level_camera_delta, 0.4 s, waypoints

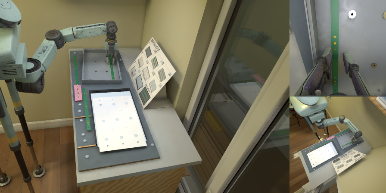R -136 855 1429, 0 100 1, -98 0 -19, 25. Base. Camera 913, 8 63 77, 99 -13 0

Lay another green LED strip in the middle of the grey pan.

R475482357498498500500 B500500500
